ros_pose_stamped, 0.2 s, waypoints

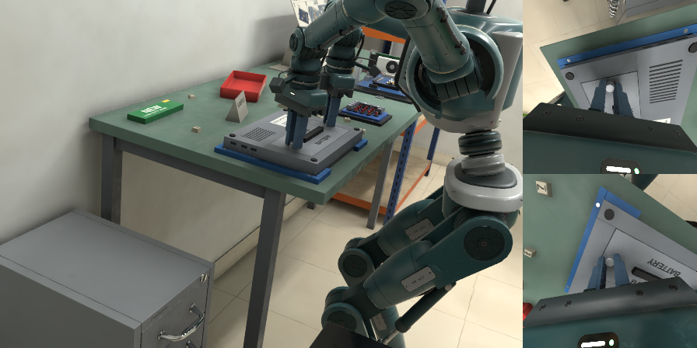R 295 63 54, 0 1 -100, -49 87 1, 15. L 333 268 55, 0 -1 -100, 80 -60 0, 15. Base. Camera 110 1409 461, 22 -89 -39, -95 -29 12
right_pose: {position: {x: 0.2953, y: 0.0627, z: 0.0540}, orientation: {x: -0.253, y: 0.968, z: 0.006, w: 0.003}}
right_gripper: {position: 0.0146}
left_pose: {position: {x: 0.3335, y: 0.2677, z: 0.0550}, orientation: {x: 0.894, y: 0.447, z: -0.004, w: 0.004}}
left_gripper: {position: 0.0146}
base: {forward: 0.0000, left: 0.0000, turn_left: 0.000}

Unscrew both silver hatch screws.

right_pose: {position: {x: 0.2954, y: 0.0618, z: 0.0536}, orientation: {x: -0.494, y: 0.869, z: -0.001, w: 0.007}}
right_gripper: {position: 0.0087}
left_pose: {position: {x: 0.3336, y: 0.2676, z: 0.0550}, orientation: {x: 0.748, y: 0.664, z: -0.007, w: 0.001}}
left_gripper: {position: 0.0087}
base: {forward: 0.0003, left: -0.0004, turn_left: 0.000}
